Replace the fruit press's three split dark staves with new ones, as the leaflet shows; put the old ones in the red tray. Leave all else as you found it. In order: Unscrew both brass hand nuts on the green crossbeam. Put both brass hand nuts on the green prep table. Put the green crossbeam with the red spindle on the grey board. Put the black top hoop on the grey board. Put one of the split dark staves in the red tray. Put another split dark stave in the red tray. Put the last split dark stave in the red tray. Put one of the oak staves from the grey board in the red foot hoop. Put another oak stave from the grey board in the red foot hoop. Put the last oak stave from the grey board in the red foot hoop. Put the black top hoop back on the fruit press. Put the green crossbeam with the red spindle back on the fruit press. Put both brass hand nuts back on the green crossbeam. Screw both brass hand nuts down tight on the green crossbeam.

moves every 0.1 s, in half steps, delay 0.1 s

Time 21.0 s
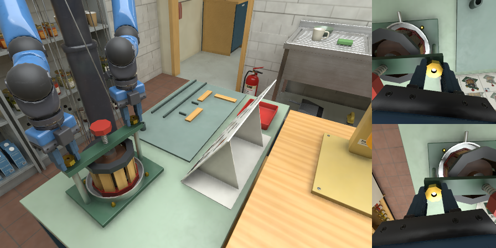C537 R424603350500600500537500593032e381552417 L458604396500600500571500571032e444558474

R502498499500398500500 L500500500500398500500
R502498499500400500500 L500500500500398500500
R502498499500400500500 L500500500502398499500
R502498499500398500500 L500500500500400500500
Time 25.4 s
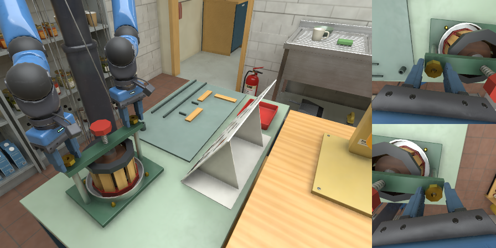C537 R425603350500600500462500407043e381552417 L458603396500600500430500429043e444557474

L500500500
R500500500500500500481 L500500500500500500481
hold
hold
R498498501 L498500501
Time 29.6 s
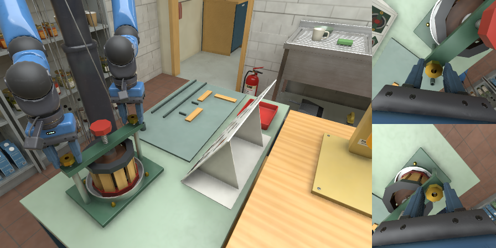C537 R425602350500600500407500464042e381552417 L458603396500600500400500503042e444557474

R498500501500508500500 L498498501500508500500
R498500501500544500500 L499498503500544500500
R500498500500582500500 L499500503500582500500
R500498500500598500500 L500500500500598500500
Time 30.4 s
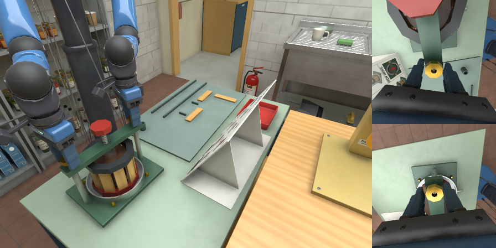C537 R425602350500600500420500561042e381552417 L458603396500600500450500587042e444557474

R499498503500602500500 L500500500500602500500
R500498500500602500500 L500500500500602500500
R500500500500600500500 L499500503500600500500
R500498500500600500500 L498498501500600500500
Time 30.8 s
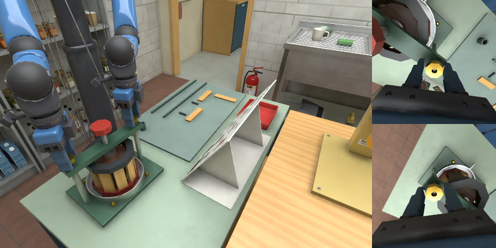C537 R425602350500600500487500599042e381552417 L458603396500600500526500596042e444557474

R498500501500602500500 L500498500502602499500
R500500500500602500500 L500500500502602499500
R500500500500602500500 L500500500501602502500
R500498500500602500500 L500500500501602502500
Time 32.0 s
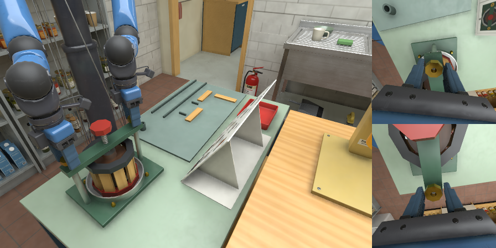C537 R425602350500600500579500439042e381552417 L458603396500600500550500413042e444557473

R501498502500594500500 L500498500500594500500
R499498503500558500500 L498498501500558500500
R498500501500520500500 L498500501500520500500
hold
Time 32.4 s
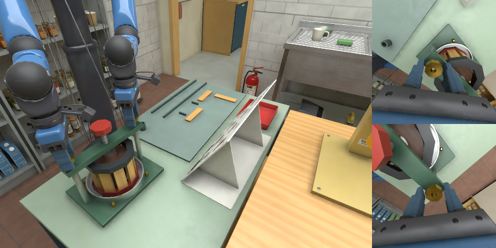C537 R425602350500600501536501407042e381552417 L458603396500600500497500400042e444557473

R500500500498500501482 L501500502500500500482
hold
hold
R500498500
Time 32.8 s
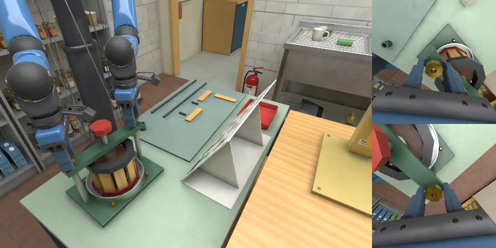C537 R425603350499600500535500406033e381552417 L458603396500600500496500400042e444557474

hold
hold
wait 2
R500498500500456500500 L500498500500456500500
R500498500502412499500 L500498500500412500500
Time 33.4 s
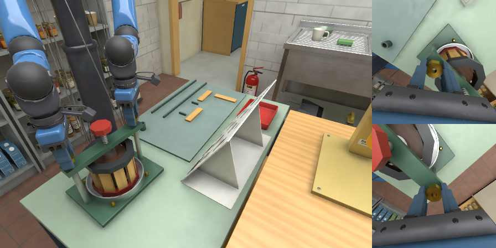C537 R425603350499600500535500406032e381552417 L458603396500600500496500400032e444557474

R500498500502400499500 L500498500500400500500
R500498500500400500500 L500498500500398500500
R500498500502398499500 L500498500499398498500
R500498500502398499500 L500498500499398498500
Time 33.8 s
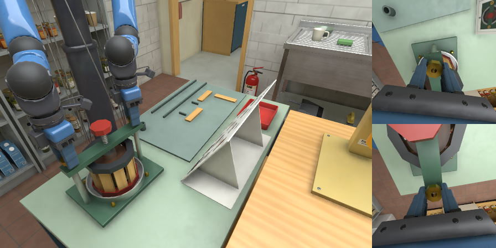C537 R425602350500600500588500453032e381552417 L458603396500600500564500423032e444557473

R500498500500398500500 L500498500500398500500
R502498499500398500500 L500498500500400500500
R502498499500398500500 L500498500499400498500
R502498499500398500500 L500498500499398498500
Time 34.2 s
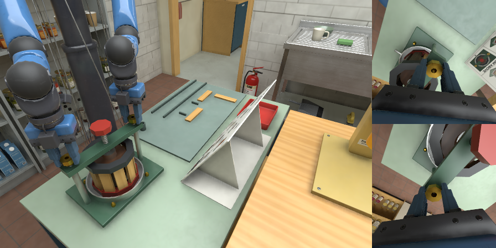C537 R424602350500600500596500530032e381552417 L458603396500600500600500490032e444557474

R502498499500398500500 L500498500500398500500
R502498499500398500500 L498498501500398500500
R502498499500398500500 L498498501502398499500
R502498499500400500500 L498498501502398499500
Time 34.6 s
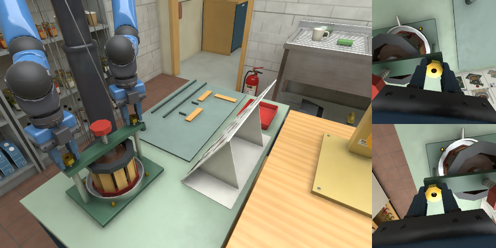C537 R424602350500600500546500589032e381552417 L458602396500600500577500564032e444557474

R502498499500400500500 L498498501500398500500
R502498499500398500500 L498498501500398500500
R502498499500398500500 L498498501502400499500
R502498499500398500500 L500498500502400499500
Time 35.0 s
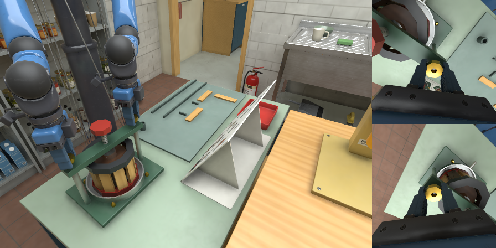C537 R424602350500600500470500596032e381552417 L458602396500600500509500600032e444557474

R502498499500398500500 L500498500500398500500
R502498499500398500500 L500498500500398500500
R500498500500398500500 L500498500502398499500
R500498500500398500500 L500498500500398500500
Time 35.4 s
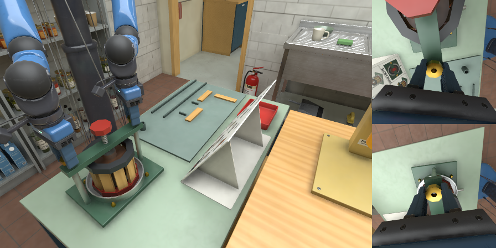C537 R424602350500600500412500547032e381552417 L458602396500600500437500577032e444557474

R500498500500398500500 L500498500500398500500
R500498500500406500514 L500498500500406500514
R500498500500442500510 L500498500500442500510
hold
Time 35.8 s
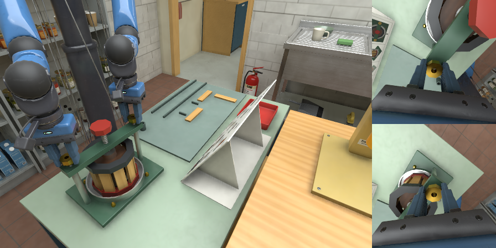C537 R425602350500600500404500472032e381552417 L458602396500600500401500512032e444557474

hold
L500500500500500500500
R501500502 L498500501
R501500502500506500500 L498500501500508500500
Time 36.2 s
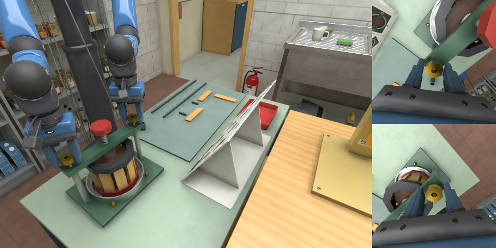C537 R425602350500600500406500465042e381552417 L458602396500600500400500503042e444557474

R500500500500542500500 L498500501500544500500
R498498501500582500500 L500500500500582500500
R498498501500598500500 L500500500500598500500
R500500500501602502500 L500498500500600500500
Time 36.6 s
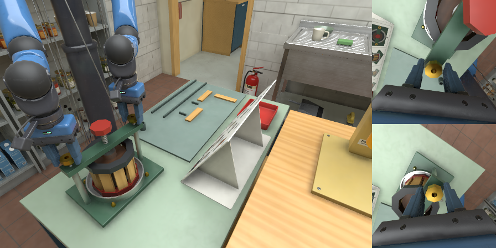C537 R425602350500600500400500496042e381552417 L458602396500600500407500536042e444557474

R500500500501602502500 L501498502500602500500
R501498502500602500500 L501498502500602500500
R501500502500602500500 L498500501502602499500
R500500500500602500500 L498500501502602499500
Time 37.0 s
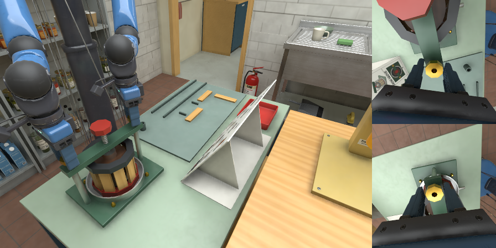C537 R425602350500600500427500568042e381552417 L458602396500600500459500591042e444557474

R500498500498600501500 L500500500500602500500
R498498501500600500500 L500500500501600502500
R498500501500602500500 L500498500501600502500
R500500500500602500500 L500498500500602500500
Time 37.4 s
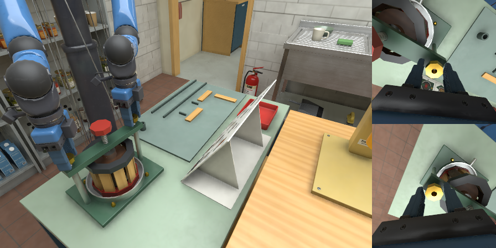C537 R425602350500600500496500600042e381552417 L458602396500600500535500594042e444557473

R501500502500602500500 L501500502500602500500
R500498500500602500500 L499500503500602500500
R500498500500602500500 L498498501500602500500
R500498500500600500500 L500498500500600500500
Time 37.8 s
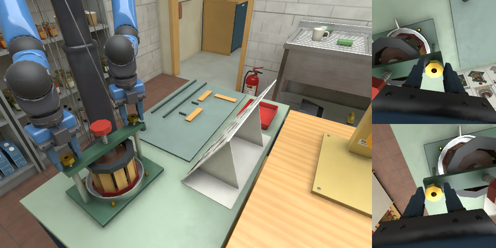C537 R425602350500600500568500573042e381552417 L458602396500600500591500541042e444557474

R498500501500600500500 L500500500500600500500
R498500501500602500500 L500500500500602500500
R500500500500602500500 L500500500500602500500
R500498500500602500500 L500498500500602500500
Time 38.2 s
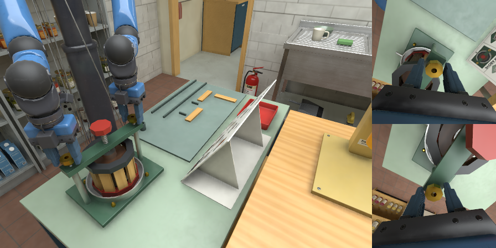C537 R425602350500600500600500503042e381552417 L458602396500600500593500465042e444557474

R501498502500600500500 L500498500500600500500
R501500502500600500500 L498500501500600500500
R500500500500602500500 L498500501500602500500
R500498500500594500500 L500500500500596500500
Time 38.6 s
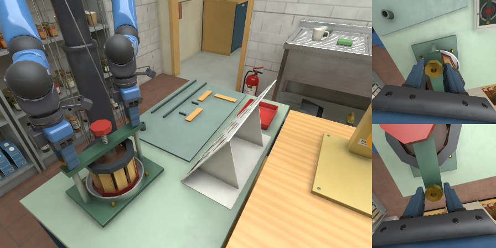C537 R425602350500600500573500432042e381552417 L458602396500600500541500409042e444557474

R498498501500558500500 L500498500500558500500
L501498502500518500500
R500500500
R500500500500500500482 L500500500500500500482
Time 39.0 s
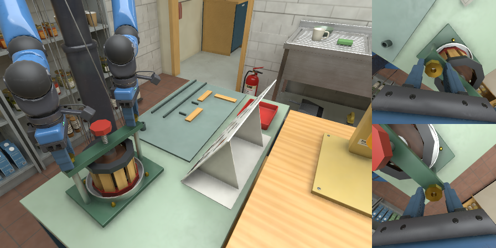C537 R425602350500600501536501407042e381552417 L458602396500600500497500400042e444557473

hold
hold
hold
hold
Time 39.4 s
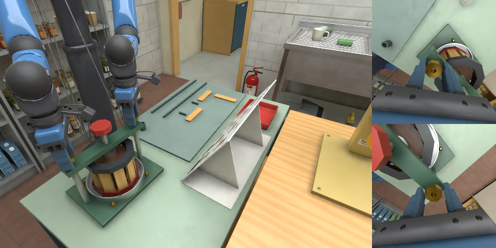C537 R425602350500600501536501407040e381552416 L458602396500600500497500400033e444557473

hold
R500498500500494500500 L500500500500492500500
R500498500499458498500 L500498500500454500500
R500498500499420498500 L500498500499414498500
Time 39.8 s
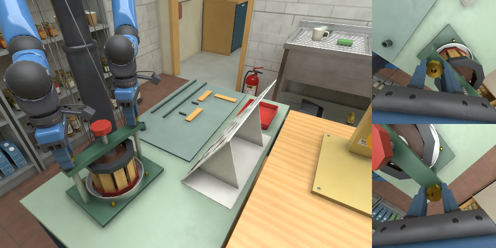C537 R425602350500600501537501407032e381552417 L458602396500600500499500400032e444557473

R500498500500406500500 L500498500499398498500
R500498500500404500500 L500498500500394500500
R500498500499404498500 L500498500500392500500
R500498500499402498500 L500498500499394498500
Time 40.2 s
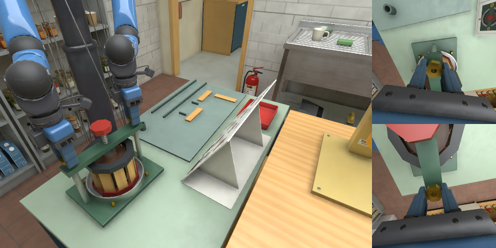C537 R425602350500600500587501451032e381552417 L458602396500600500566500425032e444557473

R502498499500402500500 L500498500499394498500
R502498499500404500500 L500498500500394500500
R502498499501404497500 L499498498500394500500
R502498499502402499500 L499498498500394500500
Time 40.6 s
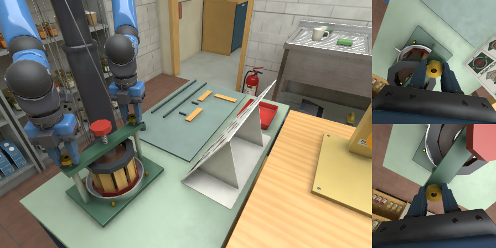C537 R424602350499600500597501523032e381552417 L458602396500600500600500498032e444557474

R502498499502402499500 L500498500500394500490
R502498499502402499500 L500498500502392499500
R502498499502402499500 L500498500502392499500
R502498499502404499500 L500498500500394500500
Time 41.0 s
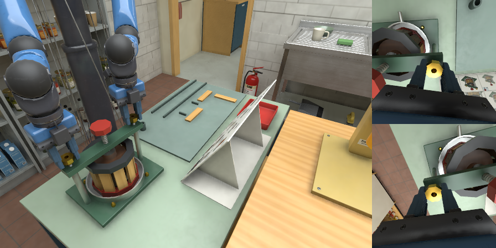C537 R424602350499600500555500584032e381552417 L458602396500600500570500572032e444557473

R502498499502404499500 L500498500500394500500
R502498499502402499500 L500498500502394499500
R502498499502402499500 L500498500502394499500
R502498499502404499500 L500498500502394499500
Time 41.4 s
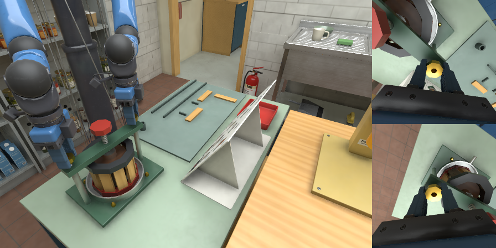C537 R424602350500600500483500599032e381552417 L458602396500600500495500600032e444557474

R502498499502404499500 L500498500502392499500
R502498499502402499500 L500498500500392500500
R500498500502402499500 L500498500500394500500
R500498500500410500500 L500498500502402499500
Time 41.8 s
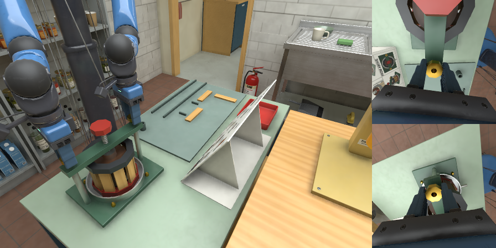C537 R424601350500600500420500560032e381552417 L458602396500600500423500564032e444557474

R500494500501444502500 L500494500500440500500
R501490502 L498490501500480500500
R501490502
L500496500500500500500
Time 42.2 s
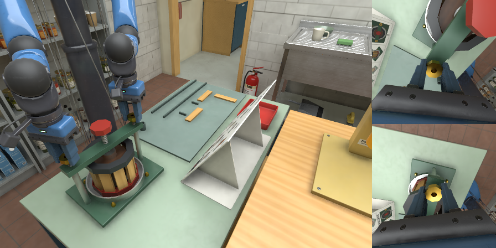C537 R425600350499600500402499521032e382551416 L458601396500600500402500521032e444557473

hold
hold
hold
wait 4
R489482504500506500500 L490484506497510499500
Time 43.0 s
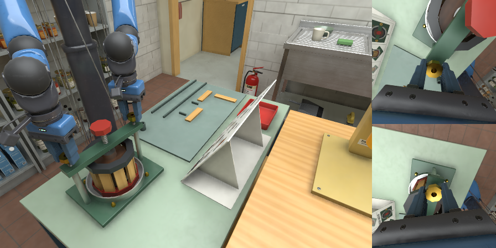C537 R425600350499600500402499521032e382551417 L458600396500600500402500521032e444557473

R475470508502516499500 L473470513495524499500
R448480514504536502500 L445480525495550496500
R424500521504558507500 L423500534496576493500
R419532520502572511500 L416534538504588495500
